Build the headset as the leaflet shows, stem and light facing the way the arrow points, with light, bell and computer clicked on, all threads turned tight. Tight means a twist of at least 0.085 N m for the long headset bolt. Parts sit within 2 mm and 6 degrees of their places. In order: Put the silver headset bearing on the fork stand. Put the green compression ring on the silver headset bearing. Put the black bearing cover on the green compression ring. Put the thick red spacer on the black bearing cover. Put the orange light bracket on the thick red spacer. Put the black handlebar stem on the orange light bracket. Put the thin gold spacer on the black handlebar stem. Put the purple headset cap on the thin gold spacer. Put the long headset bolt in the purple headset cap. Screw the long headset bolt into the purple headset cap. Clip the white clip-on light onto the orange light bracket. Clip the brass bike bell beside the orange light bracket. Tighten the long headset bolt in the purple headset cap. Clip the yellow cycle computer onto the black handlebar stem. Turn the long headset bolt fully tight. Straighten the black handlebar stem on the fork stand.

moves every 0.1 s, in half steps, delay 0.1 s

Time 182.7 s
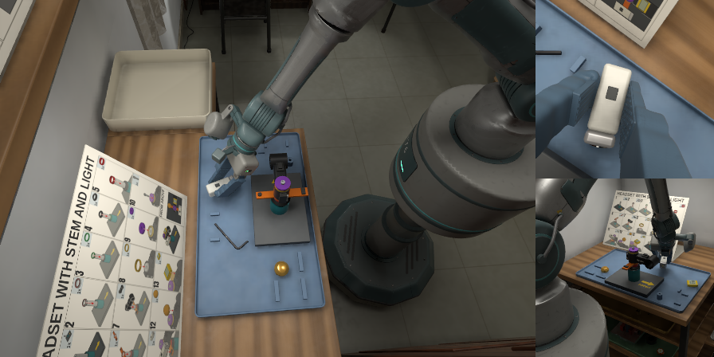C561 R469689347451584477457500590027e549551363

hold
R504498500
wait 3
R504482500500498500500
R506462501499492502500
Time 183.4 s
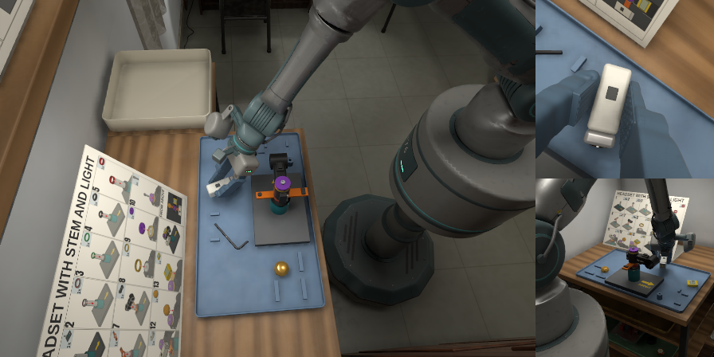C561 R469689347451584476456500590027e549550363

R512434499499482502500
R517416497500470500500
R532404500499458497500
R549400501499448497500
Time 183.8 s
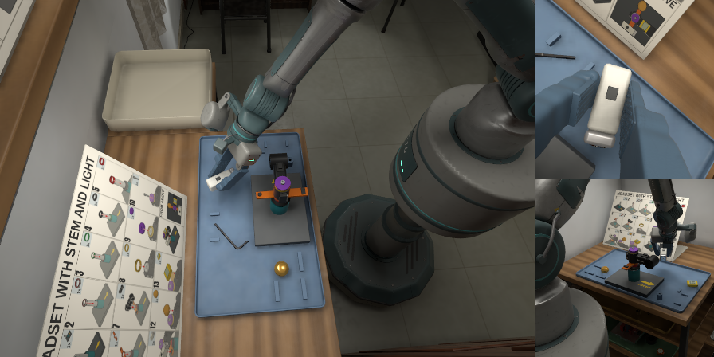C561 R472672346457584467439500579027e557540367

R572406505500440497500
R589420504500436497500
R603436507500434497500
R611452507501434497500
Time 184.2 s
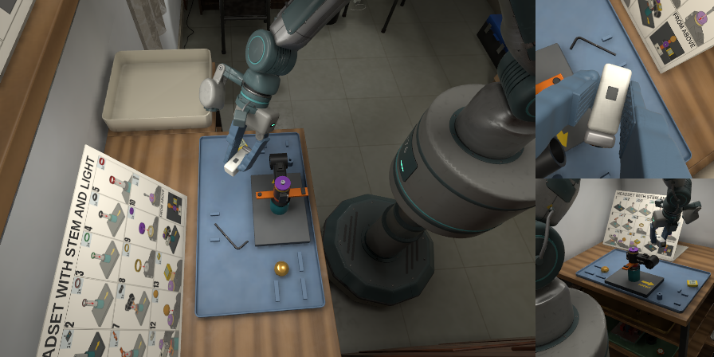C561 R486656347473584453414500550027e568528372

R617474510499436498500
R621494510499440498500
R612516509500448498500
R594536509502458498500
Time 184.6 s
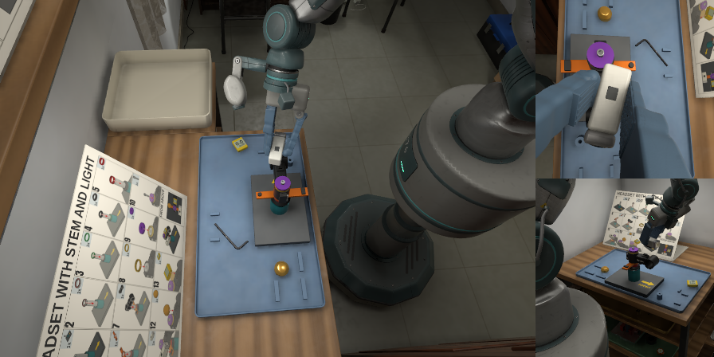C561 R510652349495584447400500509027e574524375

R562544505500472498500
R528540500500486498500
R508526500
hold
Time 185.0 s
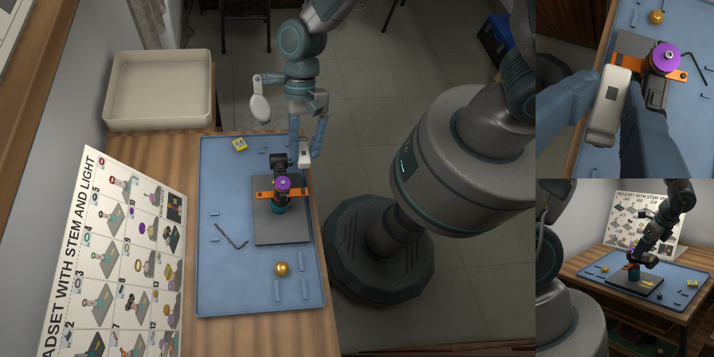C561 R520661350506584447400502491027e570527376

hold
hold
hold
hold
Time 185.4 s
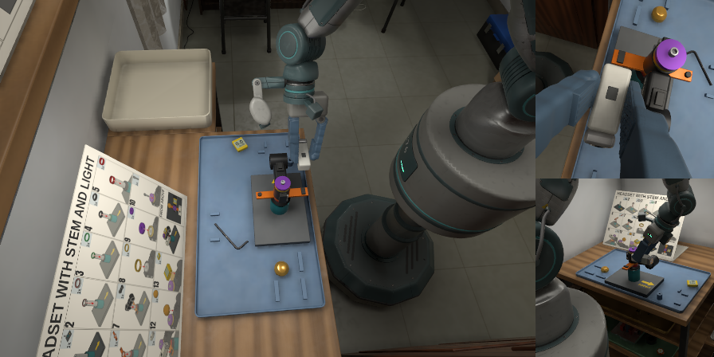C561 R520661350506585447400501492027e570527376

hold
R500498498
hold
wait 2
R505496486500498500500
